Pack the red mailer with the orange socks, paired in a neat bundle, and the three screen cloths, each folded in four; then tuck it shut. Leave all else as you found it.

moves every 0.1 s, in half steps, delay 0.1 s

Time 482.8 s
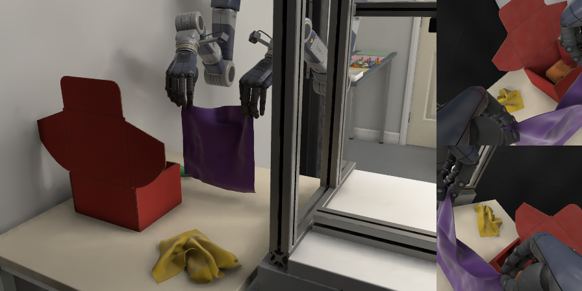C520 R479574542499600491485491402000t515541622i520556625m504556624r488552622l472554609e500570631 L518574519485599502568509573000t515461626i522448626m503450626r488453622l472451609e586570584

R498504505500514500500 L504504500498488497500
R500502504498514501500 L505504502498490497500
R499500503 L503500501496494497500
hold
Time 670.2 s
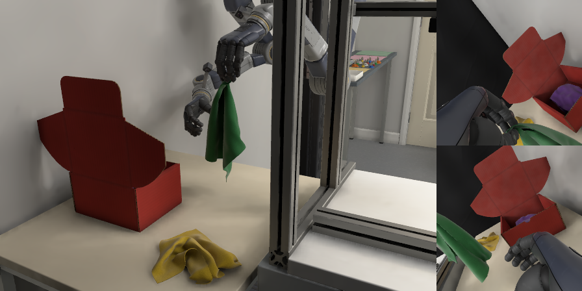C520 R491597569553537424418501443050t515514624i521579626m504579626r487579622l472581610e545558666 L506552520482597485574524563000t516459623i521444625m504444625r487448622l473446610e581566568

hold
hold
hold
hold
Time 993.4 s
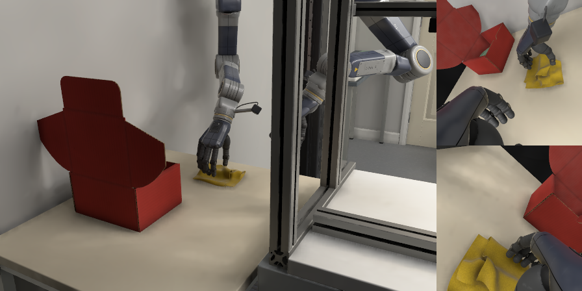C520 R498629558501600502450502413062t515509624i521587626m504586625r488585622l473586610e507570659 L547604538500600500598500520039t515480624i521426625m504426625r487425622l472424609e642558577

R496496493t500504500i500496500m500495500r500496500l500497500
R498496492t500504500i500495500m500495500r500495500l500495500
R499498494t500504500i500495500m500495500r500496500
R497498495t500504500i500495500m500495500r500495500l500496500
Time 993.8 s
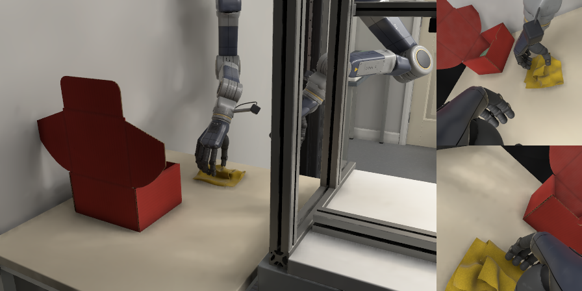C520 R497628556501600503450503413051t515515624i521581626m504580625r488579622l473580609e507571657 L547604538500600500598500520039t515480624i521426625m504426625r487425622l472424609e642558577

R497498495t500504500i500495500m500495500l500497500
R497498495502500499500t500504500i500494500m500495500r500495500l500495500
R497498495t500504500i500494500m500495500
R497498495t500504500
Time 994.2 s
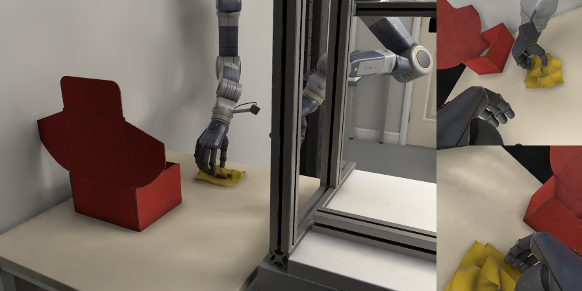C520 R497628555501600504450504413040t515519624i521574626m504574625r488574622l473575609e508571655 L547604538500600500598500520039t515480624i521426625m504426625r487425622l472424609e642558577

R498500497t500504499i500497499r500494500l500495500
R500502500t500501500i500499500r500499500l500499500
R499504503t499501500l500501500
R499504503i500501500l500502500
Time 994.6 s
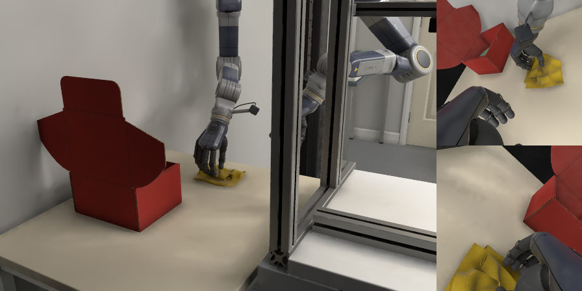C520 R496628554502600504450504413031t516523624i521569625m504570625r488568622l472571609e508571654 L547604538500600500598500520039t515480624i521426625m504426625r487425622l472424609e642558577

hold
hold
R501492502
R501486502
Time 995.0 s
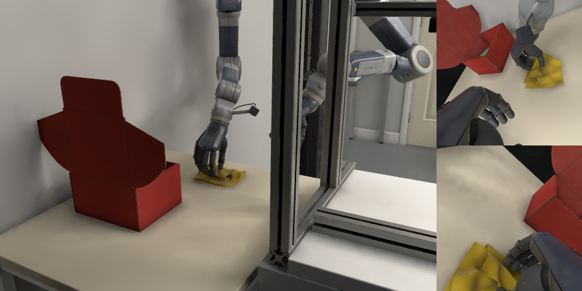C520 R496629554502600504450504413032t515523624i521570625m504570625r488570622l472573609e508571654 L547604538500600500598500520039t515480624i521426625m504426625r487425622l472424609e642558577

R502484503
R502484503
R502484503
R499486503t500502500i500498500m500498500r500498500l500498500
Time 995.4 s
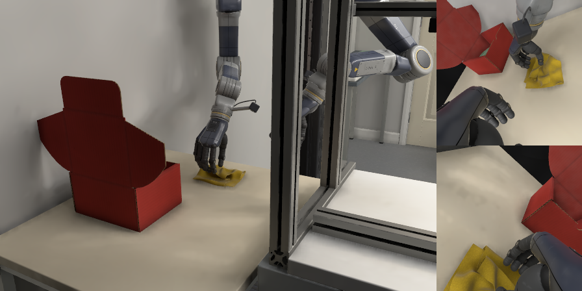C520 R496626554502600504450504413032t515523624i521570625m504570625r488570622l472573609e508571654 L547604538500600500598500520039t515480624i521426625m504426625r487425622l472424609e642558577

R497490499t501505499i500499500m500499500r500495500l500495500
R493496495502500499500t500503500i500498500m500497500r500497500l500497500
R492500493t500502500m500499500
R491500492501500497500t500505499i500497499m500498499r500498500l500498500
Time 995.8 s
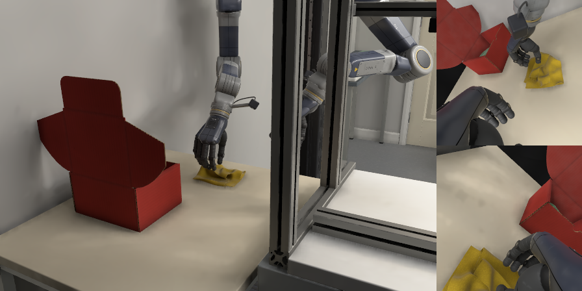C520 R496624554502600504451505413027t515527624i521569625m504569625r488567622l472569609e508571653 L547604538500600500598500520039t515480624i521426625m504426625r487425622l472424609e642558577

R490500494502500499500t500502500i500496500m500497500
R490500494502500499500i499500500m500499500r500497500l500496500
R492502493502500499500t500504499i500499500m500499500r500497500
R492502493t500500501i500499500m500499500
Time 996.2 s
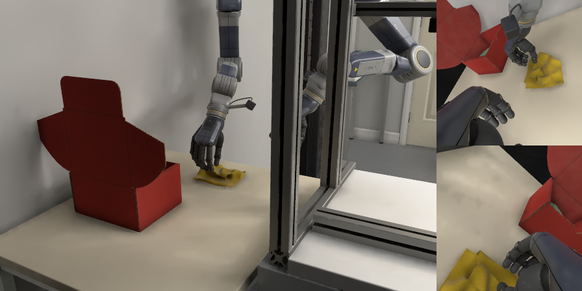C520 R494624552503600506451506413022t515529624i521566625m504566625r488565622l472567609e509571650 L547604538500600500598500520039t515480624i521426625m504426625r487425622l472424609e642558577

R494506497502500499500t500502500
R498510501t500500501m500498501
R501512502t500501500i500501500m500499500
R501512502t500505499i500498500m500499500
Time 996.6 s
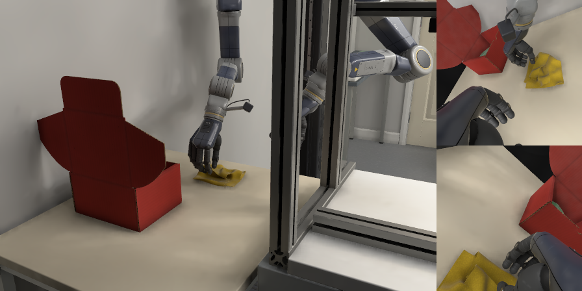C520 R492626550504600507451508413019t515531624i521565625m504565625r488563622l472565609e510572648 L547604538500600500598500520039t515480624i521426625m504426625r487425622l472424609e642558577

R501510502t500501500i500501501
R501510502t500504499i500499500m500498500
R499512503t500497501i500498500
R499512503
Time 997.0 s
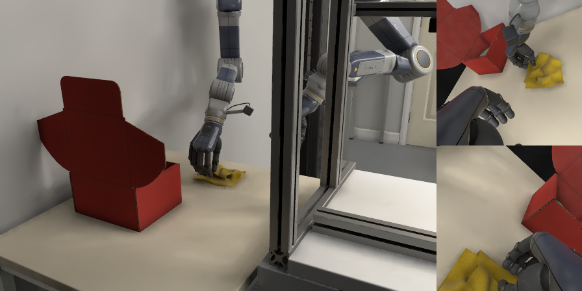C520 R493628550504600507451508413016t515534624i521565625m504564625r488562622l472565609e510572648 L547604538500600500598500520039t515480624i521426625m504426625r487425622l472424609e642558577

R499512503
R501510502t500499500
R501506502
hold
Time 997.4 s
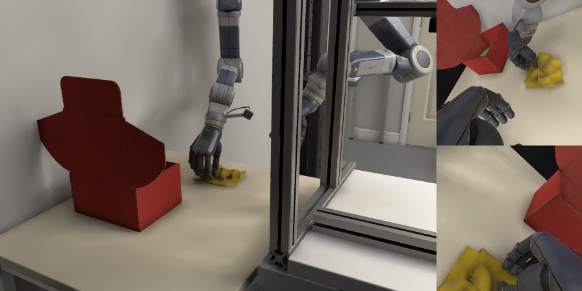C520 R493631551504600507451508413016t515531625i521563625m504562625r488562622l472565609e510572648 L547604538500600500598500520039t515480624i521426625m504426625r487425622l472424609e642558577

hold
R503500505m500501500r500501500
R504500507502500499500t500499500i500501500m500502500l500501500
R505502509503500498500
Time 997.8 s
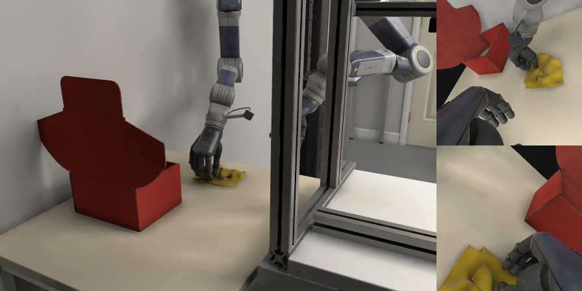C520 R493631551504600507451508413016t515531624i521562625m504562625r488563622l472565609e509572649 L547604538500600500598500520039t515480624i521426625m504426625r487425622l472424609e642558577

R503502510m500501500
R501504506
R501504502
R501506502
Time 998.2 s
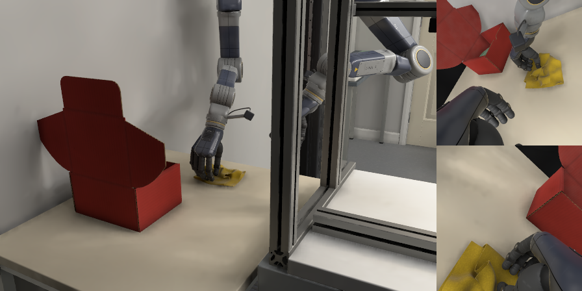C520 R494632552504600509451510414018t515530624i521563625m504563625r488563622l472566609e509572649 L547604538500600500598500520039t515480624i521426625m504426625r487425622l472424609e642558577

R501506502t500497500i500503500m500503500r500503500l500503500
R501504506t500496500m500504501
R503504510498500501500t500495500i500505501m500507501r500505500l500504500
R505504509497500502500t500494500i500507501m500508501r500506499l500504500
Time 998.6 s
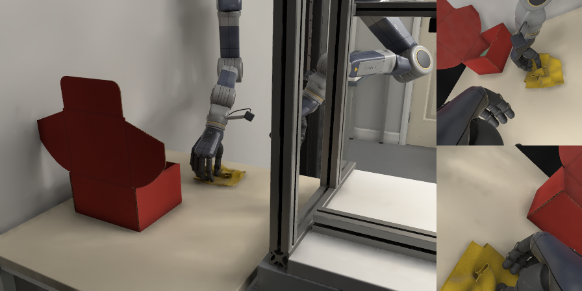C520 R494633552504600508451509414022t515528624i521565625m504565625r488566622l472568609e509572649 L547604538500600500598500520039t515480624i521426625m504426625r487425622l472424609e642558577

R506504510495500503500t500494500i500507501m500508501
R504504511t500492500i500510500m500510501r500505500l500505500
R503504510498500501500t500492500m500509501
R503504510498500501500t500490500i501510500m500511501r500505500l500505500
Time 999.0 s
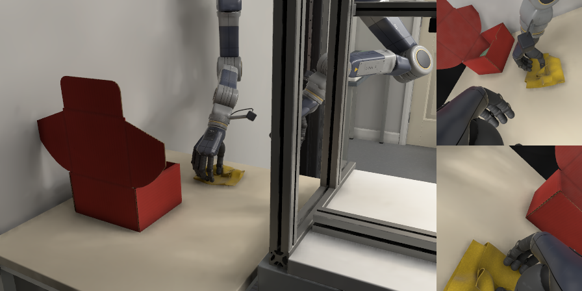C520 R495633554502600505450505413036t515522624i521572625m504573625r488572621l472574609e509571652 L547604538500600500598500520039t515480624i521426625m504426625r487425622l472424609e642558577

R503504510497500502500t500491500i501509500m500510501r500504500l500505500
R503504510t501491499i501510499m500510500r500505500l500505500
R503504510498500501500t501491499i500510499m500511500r500506500l500506500
R503504510t501492500l501505500
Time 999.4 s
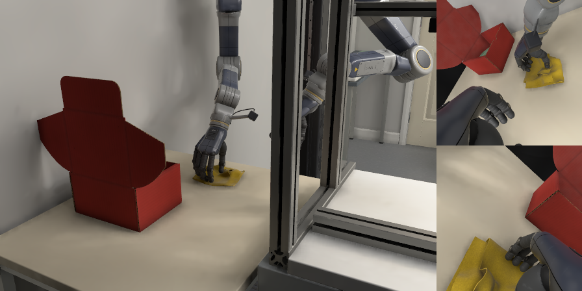C520 R495633555501600503450503413056t515512624i522583625m504582625r488578622l472580609e508571655 L547604538500600500598500520039t515480624i521426625m504426625r487425622l472424609e641558576

R505504509t500495500
Rt500503501i500497501m500501501r500498500l500498500
Rt500510500i500493501m500497500
Rt500511500i500492500
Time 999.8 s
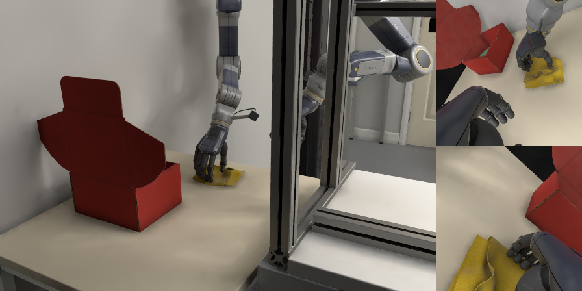C520 R496633556501600502450502413061t515510624i521586625m504586625r488580621l472582610e508571656 L547604538500600500598500520039t515480624i521426625m504426625r487425622l472424609e642558577

Ri500494500m500497500
R500502504t500506500i500495500m500496501r500498500l500498500
Rt500503500m500496501r500497500l500497500
Rt500501500r500496500l500496500
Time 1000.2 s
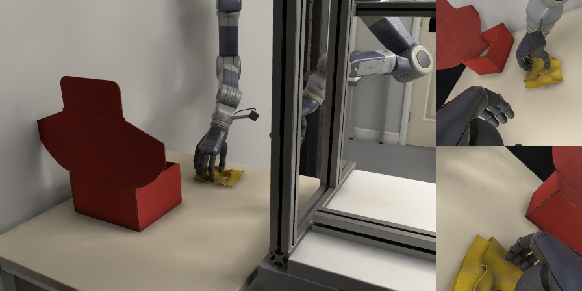C520 R496633556501600502450502413046t515519624i521579625m504581625r488578621l472580609e508571656 L547604538500600500598500520039t515480624i521426625m504426625r487425622l472424609e641558576

R500504504i500498500m500497500r500496500l500496500
hold
hold
R501504506t500498500i500501500m500501500r500502500l500502500
R503504510t500495500i500502500m500502500r500506500l500506500
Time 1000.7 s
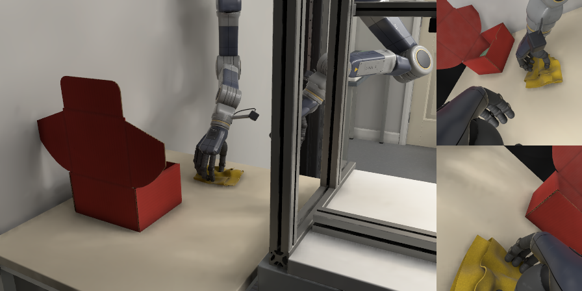C520 R496633556501600502450502413044t516519624i521578625m504579625r488573621l472575609e508571656 L547604538500600500598500520039t515480624i521426625m504426625r487425622l472424609e642558577

R504504511500500500500t499488500i500509500m500508500r500514500l501511500
R504504511t500494501i500503501m500503501r500507500l501507500
R504504511500500500500t500487500i500511500m500510501r500511500l501507499
R503504510t500493500i500505500m500505501r500502500l500503500
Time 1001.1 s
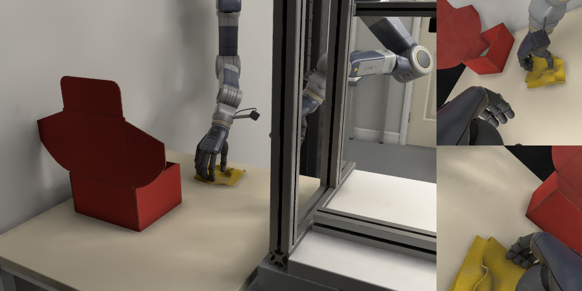C520 R497633557500600501450501413058t515511624i521583625m504583625r488584622l473585610e507570658 L547604538500600500598500520039t515480624i521426625m504426625r487425622l472424609e642558577

R503504510t500486499i500512499m500512500r500508500l500506499
R503504510t500486499i499510499m500512500l500504499
Rt500488499i500505500m500512500l500505498
R500504504500500500500i500499500
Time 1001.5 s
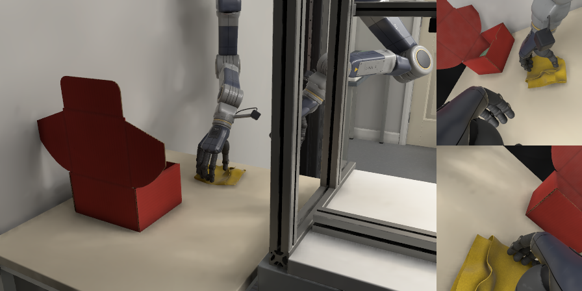C520 R497633558500600501450501413079t515499624i521595625m504591625r488592622l473591609e507570659 L547604538500600500598500520039t515480624i521426625m504426625r487425622l472424609e641558576

Rt500501501m500503501r500498500l499500500
Rt500510502i500496501m500496501r500496500l500498501
Rt501514502i500495501m500494501
Rm500495500
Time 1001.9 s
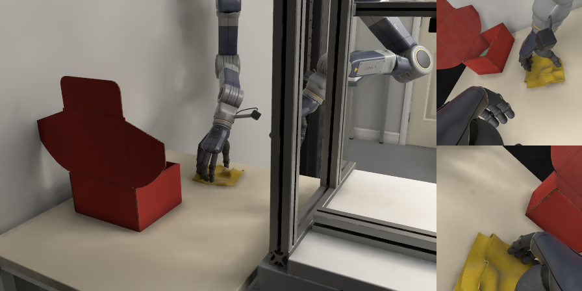C520 R497633558500600501450500413083t515497624i521594625m504596625r488591622l473591609e507570659 L547604538500600500598500520039t515480624i521426625m504426625r487425622l472424609e642558577

Rt500507500
Ri500498500m500497500r500499500
Ri500498500m500497500r500498500l500499500
Rr500497500l500498500
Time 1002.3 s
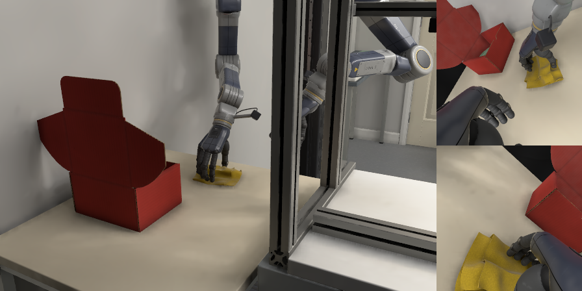C520 R497633558500600500450500413067t515509625i521590626m504592625r488589622l473590609e507570659 L547604538500600500598500520039t515480624i521426625m504426625r487425622l472424609e642558577

Rt500499500m500497501r500497500l500497500
hold
R500502504498500501500t500498500r499500500l499500500
R501500506495500503500t500496499i500501500m500499500r500503500l500501500
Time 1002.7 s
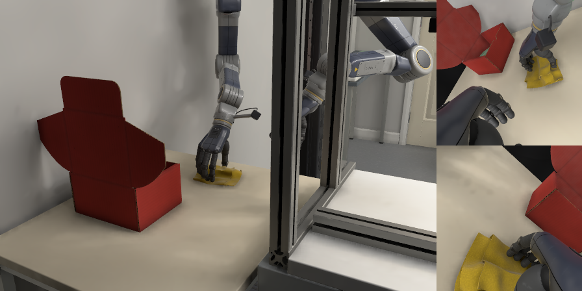C520 R497633558500600500450500413067t515508625i521589626m504591625r488586622l473587609e507570659 L547604538500600500598500520039t515480624i521426625m504426625r487425622l472424609e642558577

R501496506491500505500t500495499m500501500r500505500l500505499
R502494503490500506500t500498499i500500499m500498499r500502500l500503500
R502496503493500504500t500502500m500499500r500497500l500498501
R503498505497500502500t500508500i500498500m500497500l500496501
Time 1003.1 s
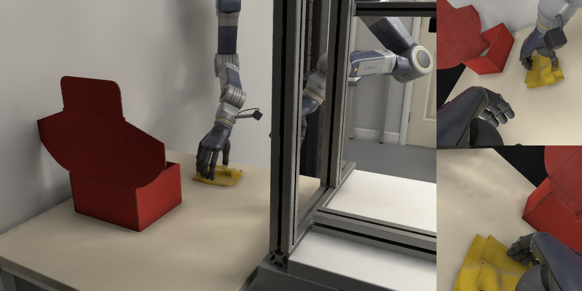C520 R497632559496600494450493413070t515505624i521589625m504589625r487589622l472591608e506569662 L547604538500600500598500520039t515480624i521426625m504426625r487425622l472424609e642558577

R503498505497500502500t500510500i500496500m500496500r500495500l500495500
R503498505t500504500i500494500m500495500
R503500505498500501500m500495500
R504500507t500502500i500499500m500499500r500496500l500497500
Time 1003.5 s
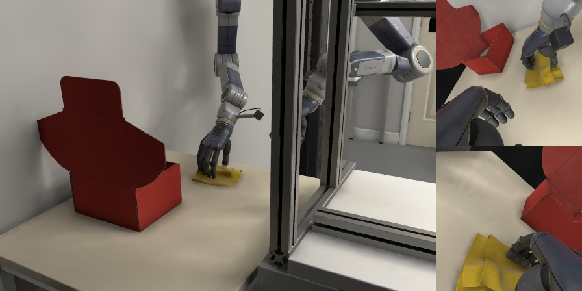C520 R498632559495600492450491414057t515512624i521584625m504585625r487584622l472585609e506569664 L547604538500600500598500520039t515480624i521426625m504426625r487425622l472424609e642558577

R502500508498500501500t500501500i500498500m500499500r500498500
R502498508r500495500l500495500
Rt500505500i500495500m500497500r500496500l500496500
R501498502502500499500t500504500i500495500m500495500r500495500l500495500
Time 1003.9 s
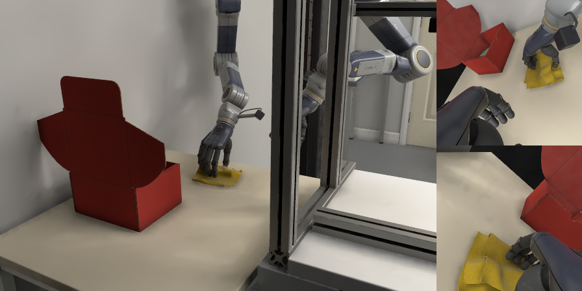C520 R498632561494599491451490414054t515513624i521582625m504583625r487580622l472581609e506568665 L547604538500600500598500520039t515480624i521426625m504426625r487425622l472424609e642558577

R501498502503500498500t500504500i500495500m500495500r500496500l500496500
R501498502503500498500t500504500i500495500m500495500r500495500l500495500
Rt500504500i500495500m500495500r500496500
Rt500504500i500495500m500495500r500495500l500496500
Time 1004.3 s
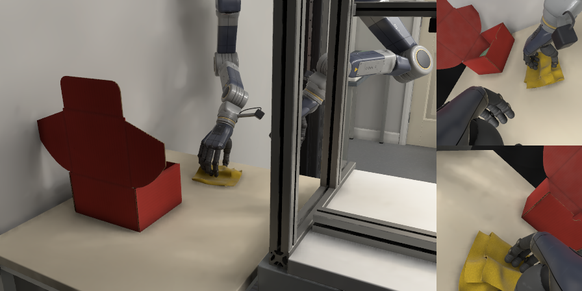C520 R499632561496600494450492413043t515519625i521576625m504577625r487574622l472575609e506569664 L547604538500600500598500520039t515480624i521426625m504426625r487425622l472424609e642558577

R499498503502500499500t500504500i500496500m500495500
Rt500504500i500496500m500495500r500495500l500496500
Rt500504500i500496500m500495500
Rt500505500i500496500m500495500r500496500l500495500
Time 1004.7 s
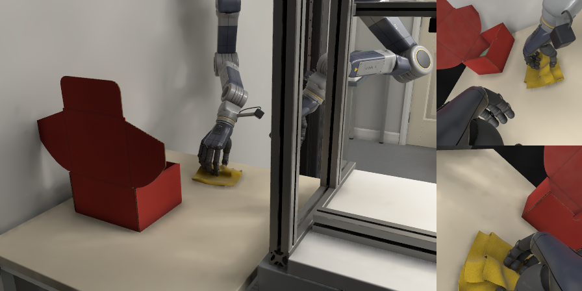C520 R498632561496600494450493413032t515523625i521570625m504571625r487569622l472571609e506569664 L547604538500600500598500520039t515480624i521426625m504426625r487425622l472424609e642558577

Rt500505500i500496500m500495500l500497500
Rt500503499i500499500m500499500r500496500l500496500
R500500500502500499500t500507498i500497499m500498499r500496500l500496500
Rt500509498i500496499m500498499r500496500l500496500
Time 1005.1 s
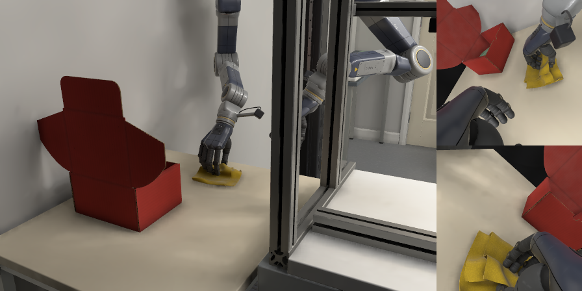C520 R498632561496600495450493413023t515528624i521566625m504566625r487564622l472566609e506569664 L547604538500600500598500520039t515480624i521426625m504426625r487425622l472424609e642558577

R500498500
Rt500504499
Ri500498500m500499500r500499500l500499500
R499498503501500497500t500501500m500498500r500498500
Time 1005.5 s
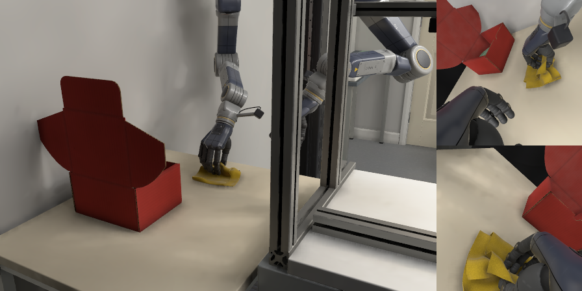C520 R498632560497600495450494413012t516536622i521563624m504564624r487561622l472563609e506569664 L547604538500600500598500520039t515480624i521426625m504426625r487425622l472424609e642558577

Rt500501500l500499500
R500500500502500499500t500502500i500498500l500499500
R500500500m500499500r500499500l500498500
R500498500502500499500t500502500i500498500r500499500
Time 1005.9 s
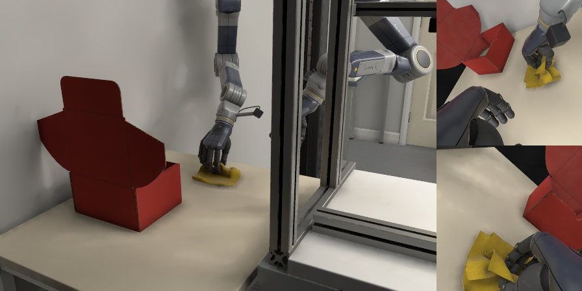C520 R498632560498600496450496413010t516537622i521561625m504563624r487560622l472562609e506569663 L547604538500600500598500520039t515480624i521426625m504426625r487425622l472424609e642558577

Rt500502500m500498500r500498500
Ri500498500l501499500
Rt500502499r500498500l501498500
Rt500503499i500497499m500498500
R499500503r500498500
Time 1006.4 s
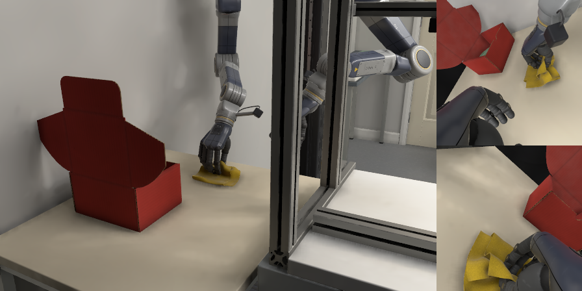C520 R498631560498600497450497413007t516538623i521560625m504561624r487558622l473560609e506569663 L547604538500600500598500520039t515480624i521426625m504426625r487425622l472424609e642558577

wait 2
R501498502l500499500
Rt500503500i500498500
R501498502t500501500i500499500r500502500l499501500
R501496502t500495501i500502500m500502500r500505500l500505500
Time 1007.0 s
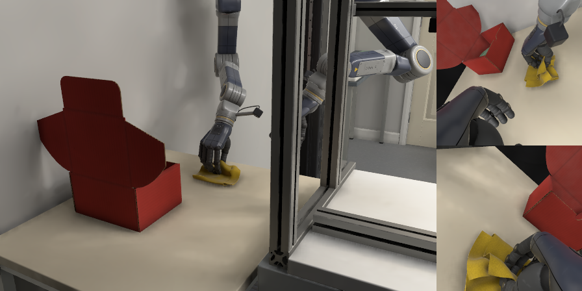C520 R498631560498600497450497413004t516540622i521558624m505560625r487556622l473558609e506569663 L547604538500600500598500520039t515480624i521426625m504426625r487425622l472424609e642558577

R501494502t499491502i500504501m500503501r500507500l500507500
R499494503i500504501
R499494503
R498494501
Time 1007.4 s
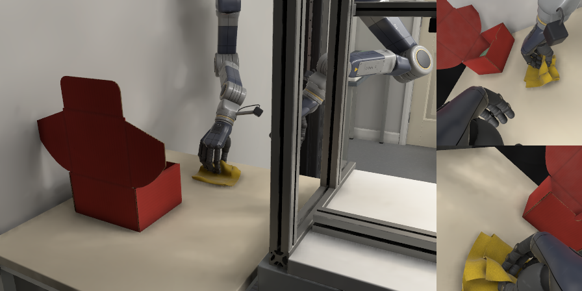C520 R498630560498600497450497413014t515532624i521562625m504562625r487563622l473564609e506569663 L547604538500600500598500520039t515480624i521426625m504426625r487425622l472424609e642558577

R500496500
hold
R501498502t500502500m500499500r500496500l500497500
Rt501506498i500497499m500498499r500493500l500494500
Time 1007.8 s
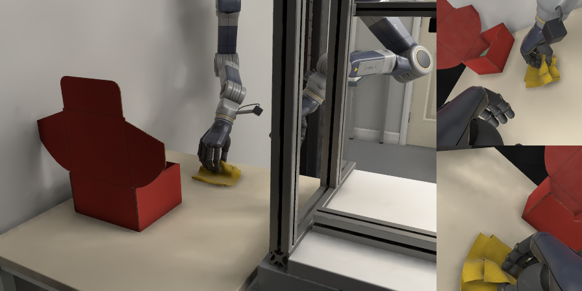C520 R498630560498600497450497413016t515531625i521562625m504562626r487563622l473565609e506569663 L547604538500600500598500520039t515480624i521426625m504426625r487425622l472424609e642558577

Rt501510498i500495499m500497499
Rt501512497i500494499m500497499l500496500
Rt501508498i500496499
Rt500505498i500497499m500498499r500499499l500498500
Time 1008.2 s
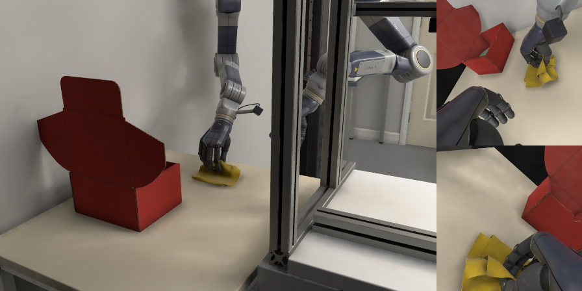C520 R498630560498600497450497413003t516541622i521558625m504559625r487557622l472559609e506569663 L547604538500600500598500520039t515480624i521426625m504426625r487425622l472424609e642558577

Rt500505499r500498499
Rm500498500
Rr500499500
Rt500505498i500496499m500497500r500499500l500499500
Ri500495499
Rt500506498r500498500l500498500
hold
Rm500497499
Ri499495499
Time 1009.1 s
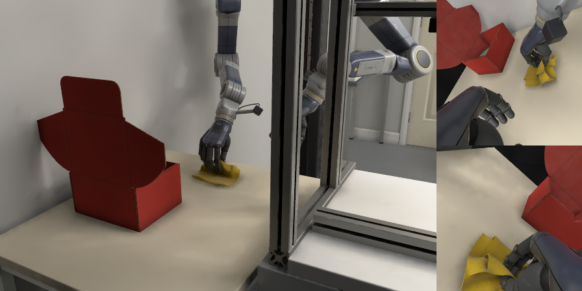C520 R498630560498600497450497413001t516541623i521558625m504558625r487553621l472555609e506569663 L547604538500600500598500520039t515480624i521426625m504426625r487425622l472424609e642558577

R500492500
R499486498i499494498r500499500
R496484497t501508497m500497499l500499500
R496484497
R498482497
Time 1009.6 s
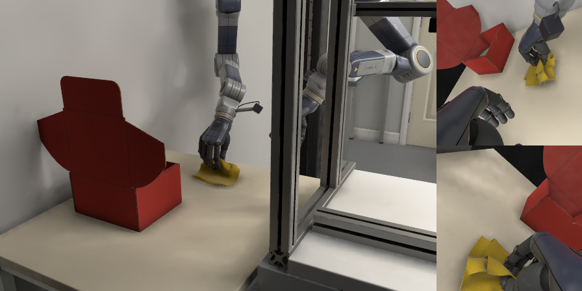C520 R498627560498600497450497413001t516541623i521557625m504557625r487553622l472555609e506569663 L547604538500600500598500520039t515480624i521426625m504426625r487425622l472424609e642558577

R498482497
R498484497
R498484497
R497490499
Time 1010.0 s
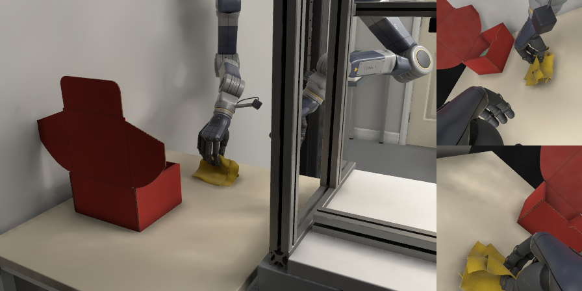C520 R497624558498600497450496413001t516541623i521557625m504557625r487553622l472554609e507569662 L547604538500600500598500520039t515480624i521426625m504426625r487425622l472424609e642558577

hold
hold
hold
hold
R502508503
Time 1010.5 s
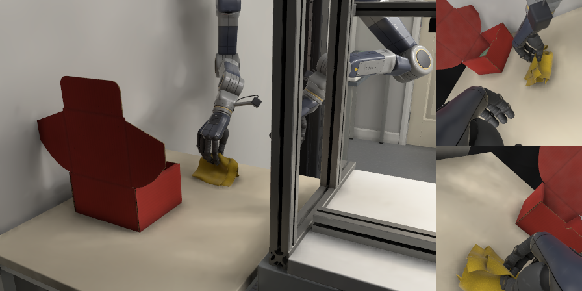C520 R497623558498600497450496413001t516541623i521557625m504557625r487553622l472554609e507569662 L547604538500600500598500520039t515480624i521426625m504426625r487425622l472424609e642558577

R502516503
R502518503
R502518503
R502518503
